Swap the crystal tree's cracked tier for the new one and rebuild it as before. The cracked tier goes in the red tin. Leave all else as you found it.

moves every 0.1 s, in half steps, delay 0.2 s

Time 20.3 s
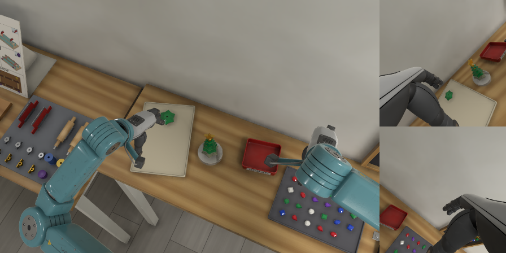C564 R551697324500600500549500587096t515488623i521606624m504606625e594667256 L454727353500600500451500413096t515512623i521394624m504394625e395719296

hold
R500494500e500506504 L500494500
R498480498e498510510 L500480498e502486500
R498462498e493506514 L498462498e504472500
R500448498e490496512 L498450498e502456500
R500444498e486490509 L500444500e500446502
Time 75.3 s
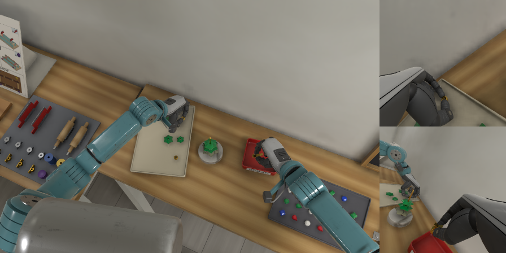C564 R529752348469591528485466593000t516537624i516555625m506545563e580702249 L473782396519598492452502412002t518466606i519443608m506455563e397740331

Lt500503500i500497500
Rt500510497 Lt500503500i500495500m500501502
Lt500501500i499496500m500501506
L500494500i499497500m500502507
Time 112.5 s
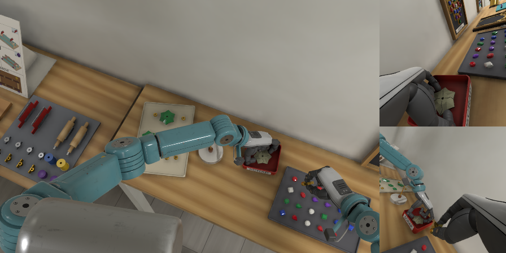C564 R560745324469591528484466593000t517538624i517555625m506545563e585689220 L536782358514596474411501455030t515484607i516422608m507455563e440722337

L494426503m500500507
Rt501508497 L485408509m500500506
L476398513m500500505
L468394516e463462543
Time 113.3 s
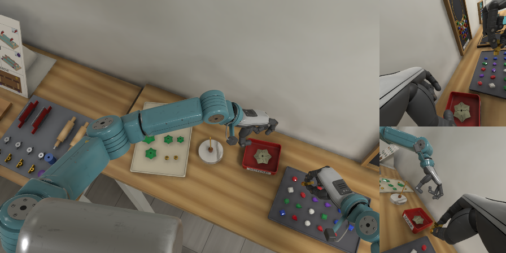C564 R560745324469591528485466593000t517538624i517555625m506545563e585689220 L529751361515596475411502455030t516484607i516422608m507456573e429713349

L420486541498478500500
L409496547498474500500
L402498551500472500500
L400500551500474500500e409496505
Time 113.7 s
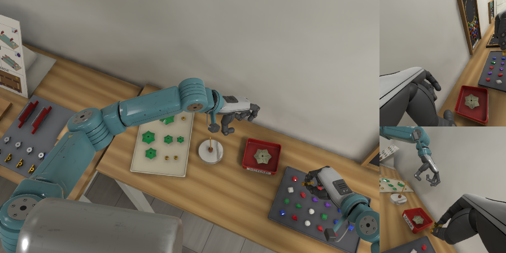C564 R560745324469591528484466593000t517538624i517555625m506545563e585689220 L516743368517596477416502446030t516484607i516422608m507456574e416712354

R496500503 L400504551498474500500
R489502508 L400508553498472500500
R477506518 L404524550500476502500
R463510529 L409542547500486502500
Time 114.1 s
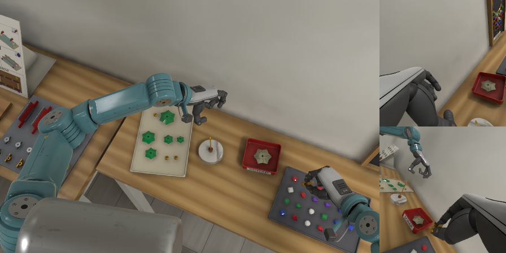C564 R560745324469591528485466593000t517538624i517555625m506545563e585689220 L495743379522596480428502431030t516484607i516422608m507456574e397712355

R447512542 L418562542500494500500
R433516555 L426576538
R422518561 L433584535
R420518562 L439582532
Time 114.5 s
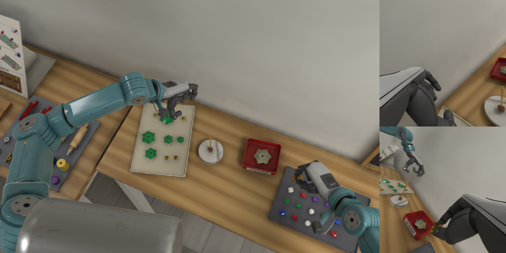C564 R553747330469591528484466593000t517538624i517555625m506545563e585690227 L476751389524596483437502423030t516484607i516422608m507456574e382713351

R427516556 L444576529
R440514548 L450566526
R454510537 L461550519
R470508526 L476534513
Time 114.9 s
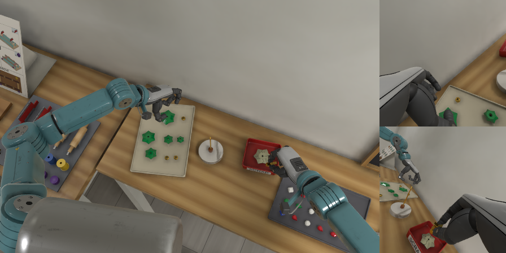C564 R537751342469591528484466593000t517538624i517555625m506545563e583696243 L463768396524595483437502423030t516484607i516422608m507456574e375716346

R484504515 L487518506
L496508501
hold
hold
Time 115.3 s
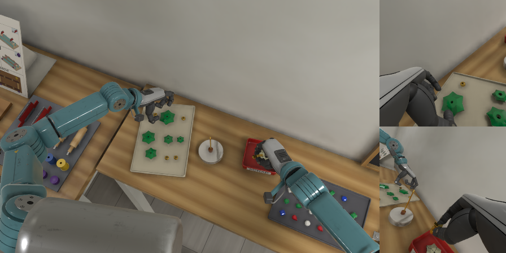C564 R530752348469591528485466593000t517538624i517555625m506545563e580702249 L457776399524595483437502423030t516484607i516422608m507456574e374717345

Rt500508497
hold
hold
hold
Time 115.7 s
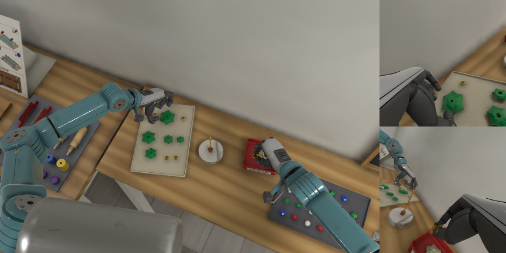C564 R530752348469591528485466593000t516538624i517555625m506545563e580702249 L457776399524596483437502422030t516484607i516422608m507456574e374717345

L502498500
hold
hold
hold
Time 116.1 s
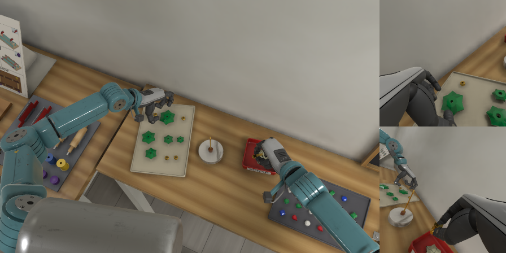C564 R530752348469591528485466593000t516538624i517555625m506545563e580702249 L457776399524596483437502423030t516484607i516422608m507456574e374717345

L504506497
L509514492
L510522490e508504501
L509524492
L506522497500498500500
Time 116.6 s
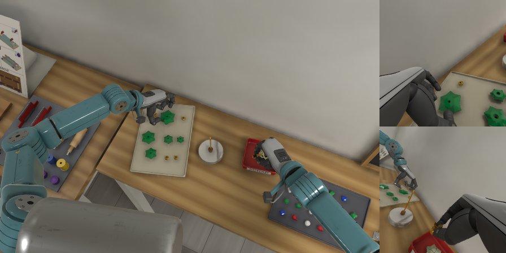C564 R530752348469591528485466593000t516538624i517555625m506545563e580702249 L459778398524596483437502423030t516484607i516422608m507456574e374718345

L504520497t500498499i500503500
L502512502t500496499i500505500
L500506502i500505500
Lt501495500i501505500
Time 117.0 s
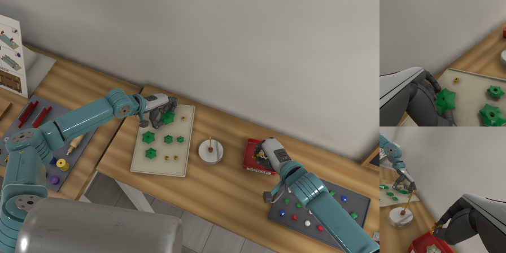C564 R530752348469591528485466593000t516538624i517555625m506545563e580702249 L460782397524596483437502422029t516484607i516423608m507456574e376719344

Lt500498500i500501500
Lt500496499i500503499m500500498
Lt500494499i501505498m500500497
Lm500500497
Lt500494499i501506498m500500497
Lm500500497
L500502500t500496499i500504499m500500497
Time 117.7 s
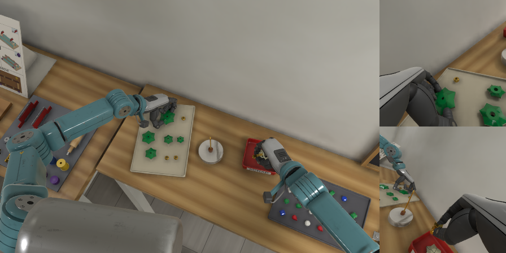C564 R530752348469591528485466593000t516538624i517555625m506545563e580702249 L460782397524596483437502422025t516481607i517427607m507456571e376720344

Lt500497499i500503499m500500497
Lm500500497
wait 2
Lt500496499i501504499
L498500500i501505499m500499499
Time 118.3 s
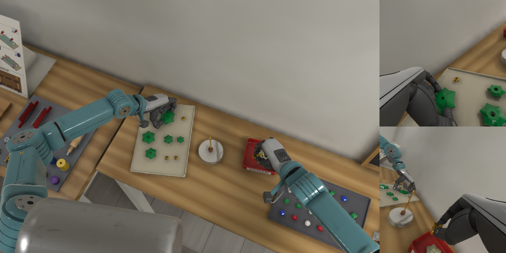C564 R530752348469591528485466593000t516538624i517555625m506545563e580702249 L460782397524596483437502422025t517481607i516426607m507456566e377720344

L498492500t500495499m500499498
L500480500i501506499
L506458497t500494499m500500498
L510440488t500496499i500504499
L525428471500494500500t500498499i500503499m500500501
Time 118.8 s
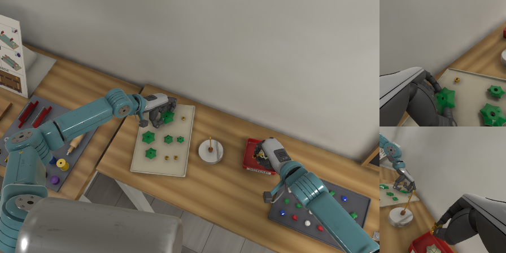C564 R530752348469591528485466593000t516538624i517555625m506545563e580702249 L459781397524596483437502422025t517481607i517426608m507455564e376719344

Rt502508497i501490496 L540428452500488500500
L553430437500484500500m500500503
L558436430500484500500t500497499m500500501
L562438428500484500500t500496499i501504499
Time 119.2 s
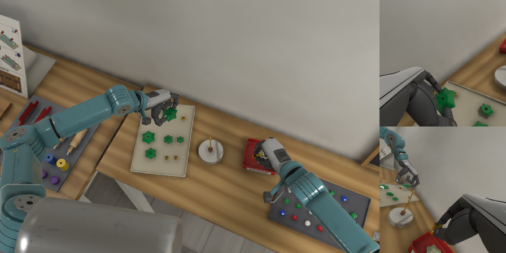C564 R529752348469591528485466593000t516538624i517555625m506545563e580702249 L464767391525596484441502419025t517481607i516426608m507455564e374716345

L564440429500484500500i501505499m500500498
L570450430498486500500t500495498i501506498
L575466435498490500500e580518514
L574488448500494500500m500500499e577516508
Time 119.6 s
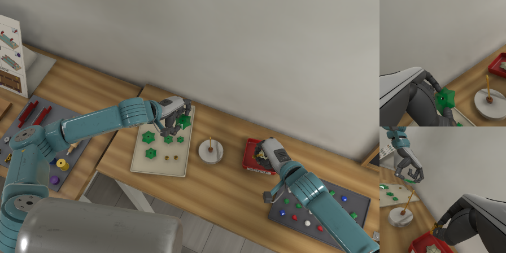C564 R530752348469591528485466593000t516537624i517554625m506545563e580702249 L477754377526596488451502413025t517481607i517426608m507455565e381719346

R500500500 L564502462
L546506475
L528506485t499497499i500504499
L513504492t499498499i500503499m500500501
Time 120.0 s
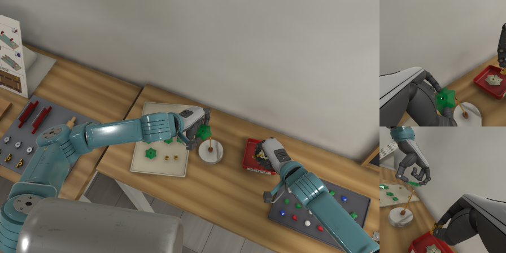C564 R530752348469591528485466593000t516537624i517554625m506545563e580702249 L492750366527596489455502410024t517480607i517426608m507455563e396723348

Lm500500502
L500500500
Lm500501502
hold
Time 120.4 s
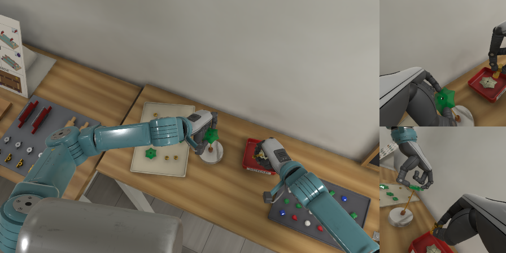C564 R530752348469591528485466593000t516537624i517554625m506545563e580702249 L495751364527596489455502411025t516480606i516426608m507455564e400724347

hold
L500502500500500502500
L500504502501500504500
L500506502501500506500
L500508500
L500512500
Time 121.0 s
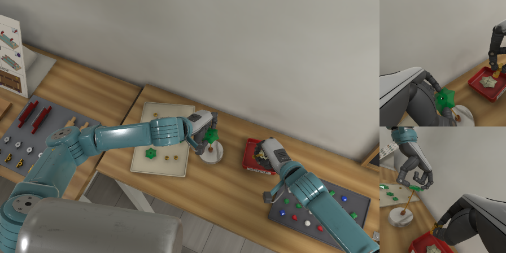C564 R529752348469591528485466593000t516537624i517554625m506545563e580702249 L495751364526596489455502411024t516480606i516426608m507456566e400724347

L500516500
L500520500
L500528500
L500542500
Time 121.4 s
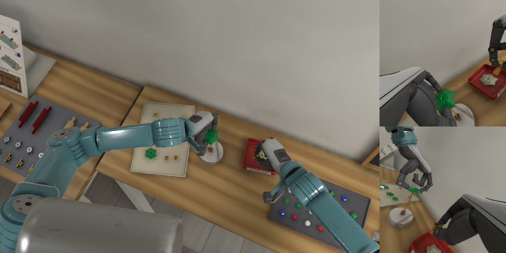C564 R529752348469591528485466593000t516537624i517554625m506545563e580702249 L495753364524596489455501411024t516480606i516426608m507456566e401725347

L498554500
L498562500
L500560500
L500554500e498512490
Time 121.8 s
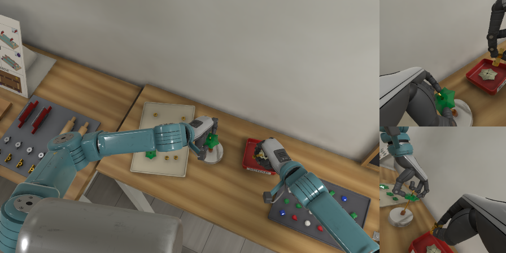C564 R530752348469591528485466593000t516537624i517554625m506545563e580702249 L495762364524596489455501411024t516480606i516426608m507456566e400728344

L500542500
L500528502
L500514500t500499500i500502500
Lt500499500i500500501
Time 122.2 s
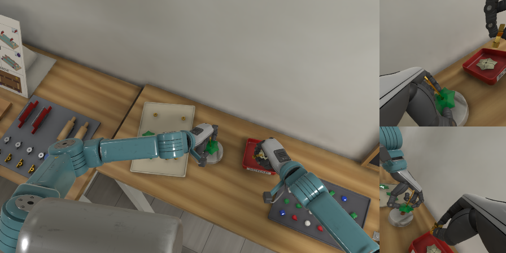C564 R529752348469591528485466593000t516537624i517554625m506545563e580702249 L495773364524597489455501411024t516480606i516426608m507456566e399731342

Lt499501500i500499500
Lt498502500i500498499
Lt498503500i500497499
Lt500503501
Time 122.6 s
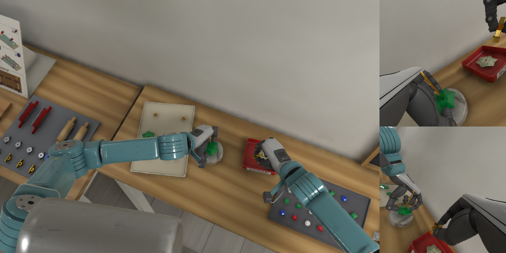C564 R529752348469591528485466593000t516537624i517554625m506545563e580702249 L495775364524596489455501411025t516480607i516425608m507456566e399731341

Li499498500m500500504
L500498500i500499500m500500506
L500492500m500500506
L496484503m500500504
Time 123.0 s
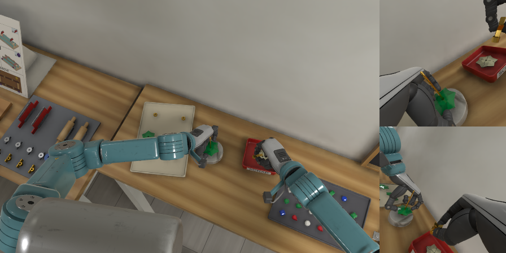C564 R530752348469591528485466593000t516537624i517554625m506545563e580702249 L495775364524596489455501411029t515484607i516423607m507456567e399731341

L485480507m500500503
L472482513t501499499i500503500
L454488525t502493499i501508500
L439492536t501489499i501512500
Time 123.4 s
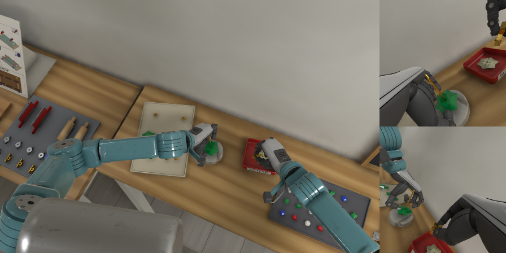C564 R530752348469591528485466593000t516537624i517554625m506545563e580702249 L494772364524596489455501411030t515484607i516422608m507457573e398730342

L428500548500502502500t501491500i501505500
L421506557t500499499i500501499m500500499e430466507
L418512564500502500500t499505500i500502500m499500500e432462504
L421514566t500499500i500504500
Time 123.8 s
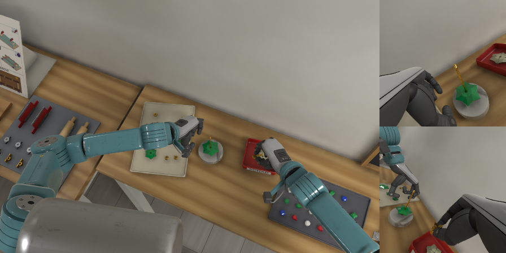C564 R529752348469591528485466593000t516537624i517554625m506545563e580702249 L482770371524597489455501411016t517475607i517432608m507457574e387726343

L421514566m500500501
L420514564500502500500
L422512563t501496500
L428512560t500500499i500502499
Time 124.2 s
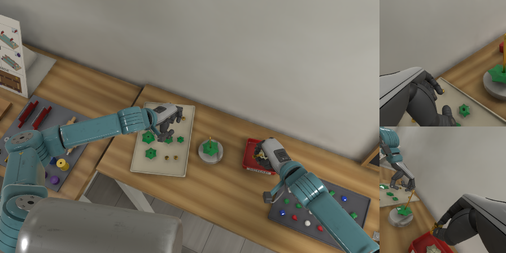C564 R529752348469591528485466593000t516537624i517554625m506545563e580702249 L466773385523597489454501411015t517475607i517434608m506457574e374719344

L440510552502502500500t500498499i500504499m500500498
Rt500509498i501491497 L453508541i500500501m499500500
L467504529i500501500m500500499
L479502516t501499501i500498501m500500501
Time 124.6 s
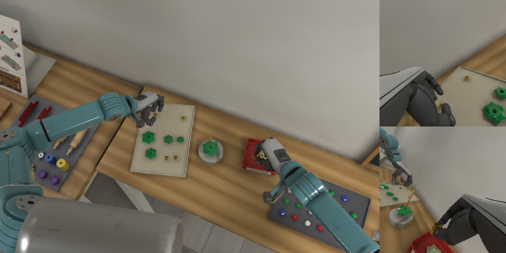C564 R529752348469591528485466593000t516537624i517554625m506545563e580702249 L451775397523597489453501412012t517473606i518436607m507457574e367714343

L491502508i500499500
hold
hold
hold
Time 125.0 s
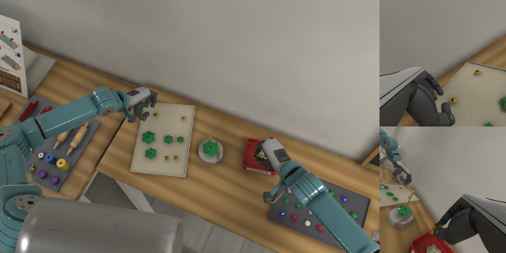C564 R529752348469591528485466593000t515537624i516555625m506545562e580702249 L446776401523597489452502412010t518471607i518435608m506457574e366712343

hold
hold
L500500498
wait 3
L508506499
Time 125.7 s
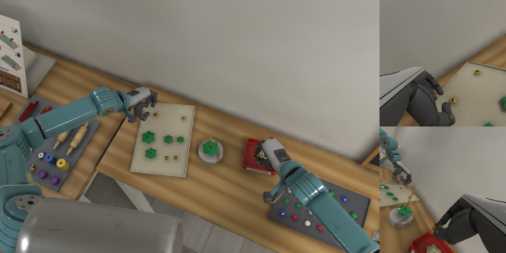C564 R529752348469591528485466593000t515537624i516555625m506545562e580702249 L446776401523597489452502412010t518471607i518435608m506457574e366713343

L514512497
L516520497
L514524497
L508524499
L504520497t500497500i500503500
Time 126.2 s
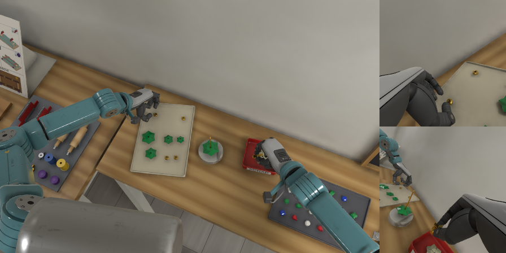C564 R530752348469591528485466593000t515537624i516555625m506545562e580702249 L448778401523597489452502412010t518471607i518435608m506457574e368714343

L500512500t500495500i501505500
L500506500
L500502500i501505500
Lt500498500i500505500
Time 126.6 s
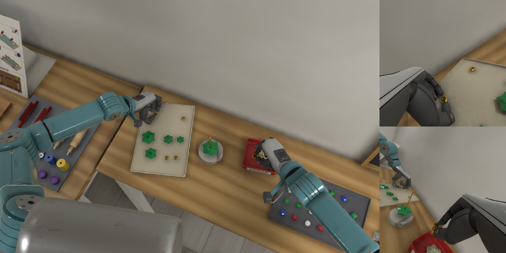C564 R529752348469591528485466593000t515537624i516555625m506545562e580702249 L449782401523597489452502412007t518469607i518437608m506457574e370716343

Li500505500
Lt500502499i500501499
Lt500499498i500502498m500500498
Lt500496497i501504497m500500497
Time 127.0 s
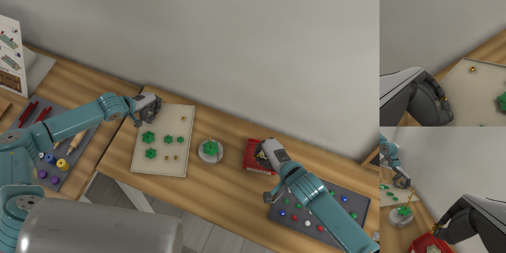C564 R529752348469591528485466593000t515537624i516555625m506545562e580702249 L449782401523597489452502412002t518466607i518442608m506457574e370716343

Lm500500497
L500496500t500495498i501505498m500500497
L500486500t500497499i500504499m500500497
L504470499t500499499i500503499m500500497e491482506
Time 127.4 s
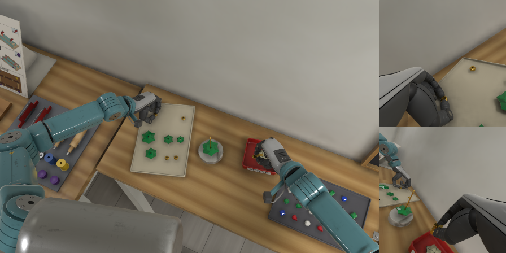C564 R529752348469591528485466593000t515537624i516555625m506545562e580702249 L449783400523597489452502412002t518466606i519442607m506457571e370716343

L507452495m500500497
R500500500 L517442485
L535438471m500499498
L553442456
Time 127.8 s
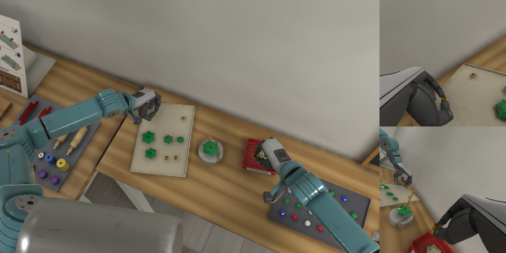C564 R529752348469591528485466593000t515537624i516555625m506545562e580702249 L450775400523597489452502412002t518466606i518442608m506456568e368714344

L569446445
L576452439
L578454437m500500501
L577454435t500498499
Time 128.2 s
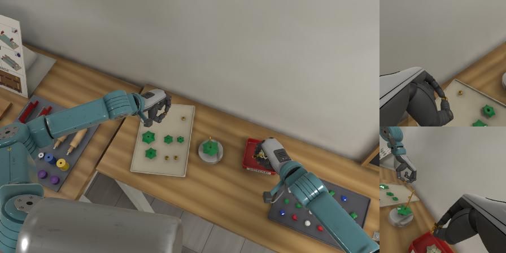C564 R529752348469591528485466593000t515537624i516555625m506545562e580702249 L462764390523597490452502412002t518466606i518442608m506456566e370713345

L577454435i501504498m500500499e558508518
L576458437
L578462439m500500498
L573476446t500497498m500500498
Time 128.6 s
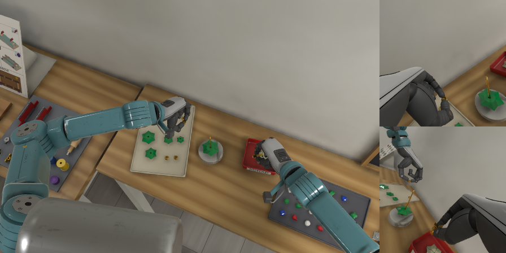C564 R529752348469591528485466593000t515537624i516555625m506545562e580702249 L478754377523597490452502412002t518466606i518442608m507456566e381716348

L565490455t500497499
L549500469t499499499i500503498
L533506480m500500501
L517506491t500499499m500500502
